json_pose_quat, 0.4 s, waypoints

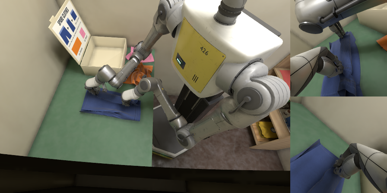R 530 -312 837, 2 -6 -100, 89 -46 4, 0, tips 16 37 135, 24 52 135, 5 54 135, -11 52 131. L 357 -156 835, 4 -2 -100, -94 34 -5, 0, tips 18 -50 134, 26 -59 136, 7 -49 134, -11 -52 132. Base. Camera 480 268 1654, -25 -43 -87, -89 45 3
{"right": {"position": [0.530, -0.312, 0.837], "rotation": [0.030, 0.854, 0.519, -0.009], "gripper": 0.000, "thumb": [0.016, 0.037, 0.135], "index": [0.024, 0.052, 0.135], "middle": [0.005, 0.054, 0.135], "ring": [-0.011, 0.052, 0.131]}, "left": {"position": [0.357, -0.156, 0.835], "rotation": [0.009, -0.576, 0.817, -0.021], "gripper": 0.000, "thumb": [0.018, -0.050, 0.134], "index": [0.026, -0.059, 0.136], "middle": [0.007, -0.049, 0.134], "ring": [-0.011, -0.052, 0.132]}, "base": [0.000, 0.000, 0.000]}

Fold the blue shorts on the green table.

{"right": {"position": [0.531, -0.309, 0.855], "rotation": [0.036, 0.848, 0.528, 0.001], "thumb": [0.020, 0.072, 0.120], "index": [0.020, 0.033, 0.126], "middle": [0.005, 0.044, 0.130], "ring": [-0.011, 0.051, 0.131]}, "left": {"position": [0.358, -0.155, 0.853], "rotation": [0.015, -0.580, 0.814, -0.029], "thumb": [0.022, -0.078, 0.118], "index": [0.021, -0.041, 0.128], "middle": [0.006, -0.042, 0.131]}}
